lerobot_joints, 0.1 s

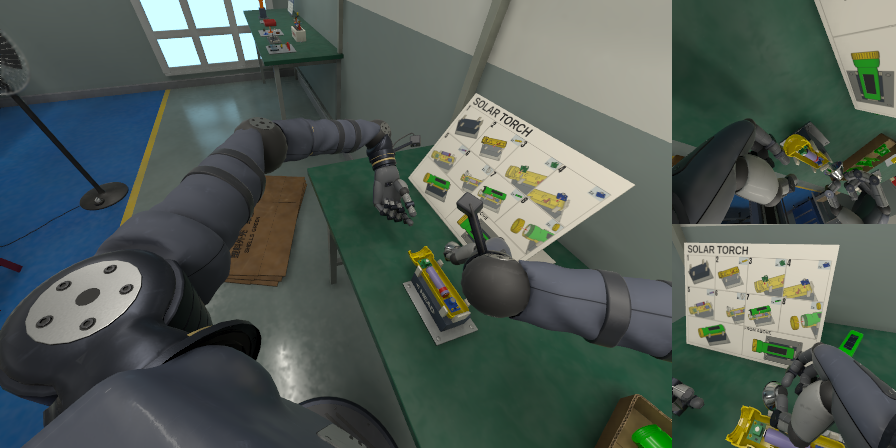R joints 94 19 -107 121 36 -87 158, 505 29 125, 34 49 -80, 82 -58 0, 4, tips 18 32 107, 19 58 108, 6 44 69, -9 41 61, -21 40 55. L joints 85 34 -103 53 146 -94 67, 542 153 120, -58 -81 0, 0 0 100, 5, tips 15 -33 124, 15 -62 125, 6 -44 74, -10 -40 66, -21 -39 60. Torso joints 636. Base. Head 37 48. Camera 114 48 546, 53 40 -74, 60 -80 0
{"right_j1.pos": 94.3, "right_j2.pos": 18.7, "right_j3.pos": -106.5, "right_j4.pos": 120.7, "right_j5.pos": 36.4, "right_j6.pos": -86.9, "right_j7.pos": 158.4, "right_grip.pos": 4, "right_thumb_x.pos": 18.1, "right_thumb_y.pos": 32.5, "right_thumb_z.pos": 106.9, "right_index_x.pos": 18.8, "right_index_y.pos": 58.4, "right_index_z.pos": 108.5, "right_middle_x.pos": 6.5, "right_middle_y.pos": 43.6, "right_middle_z.pos": 68.6, "right_ring_x.pos": -9.5, "right_ring_y.pos": 41.2, "right_ring_z.pos": 61.1, "right_little_x.pos": -21.2, "right_little_y.pos": 40.2, "right_little_z.pos": 55.2, "left_j1.pos": 84.6, "left_j2.pos": 34.2, "left_j3.pos": -102.9, "left_j4.pos": 52.9, "left_j5.pos": 145.9, "left_j6.pos": -94.0, "left_j7.pos": 67.4, "left_grip.pos": 5, "left_thumb_x.pos": 14.9, "left_thumb_y.pos": -32.7, "left_thumb_z.pos": 124.0, "left_index_x.pos": 15.3, "left_index_y.pos": -62.1, "left_index_z.pos": 125.5, "left_middle_x.pos": 6.2, "left_middle_y.pos": -43.8, "left_middle_z.pos": 74.3, "left_ring_x.pos": -10.0, "left_ring_y.pos": -40.0, "left_ring_z.pos": 66.1, "left_little_x.pos": -21.2, "left_little_y.pos": -39.1, "left_little_z.pos": 59.6, "t1.pos": 636.3, "forward.pos": 0.0, "left.pos": 0.0, "turn_left.pos": 0.0, "pan.pos": 36.9, "tilt.pos": 48.1}

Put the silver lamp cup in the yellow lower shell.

{"right_j1.pos": 81.2, "right_j2.pos": 15.8, "right_j3.pos": -103.2, "right_j4.pos": 118.3, "right_j5.pos": 15.9, "right_j6.pos": -88.9, "right_j7.pos": 163.8, "right_grip.pos": 0, "right_thumb_x.pos": 18.2, "right_thumb_y.pos": 34.7, "right_thumb_z.pos": 105.6, "right_index_x.pos": 19.2, "right_index_y.pos": 55.4, "right_index_z.pos": 107.1, "right_middle_x.pos": 6.5, "right_middle_y.pos": 43.6, "right_middle_z.pos": 68.5, "right_ring_x.pos": -9.5, "right_ring_y.pos": 41.4, "right_ring_z.pos": 61.0, "right_little_x.pos": -20.4, "right_little_y.pos": 40.2, "right_little_z.pos": 55.9, "left_j1.pos": 82.7, "left_j2.pos": 35.0, "left_j3.pos": -99.0, "left_j4.pos": 56.5, "left_j5.pos": 143.0, "left_j6.pos": -92.0, "left_j7.pos": 70.5, "left_grip.pos": 6, "left_thumb_x.pos": 14.7, "left_thumb_y.pos": -32.0, "left_thumb_z.pos": 124.0, "left_index_x.pos": 15.1, "left_index_y.pos": -62.1, "left_index_z.pos": 125.5, "left_middle_x.pos": 6.2, "left_middle_y.pos": -43.7, "left_middle_z.pos": 74.4, "left_ring_x.pos": -10.1, "left_ring_y.pos": -40.1, "left_ring_z.pos": 66.1, "left_little_x.pos": -21.0, "left_little_y.pos": -39.0, "left_little_z.pos": 59.7, "t1.pos": 636.0, "forward.pos": 0.0, "left.pos": 0.0, "turn_left.pos": 0.0, "pan.pos": 36.8, "tilt.pos": 48.1}
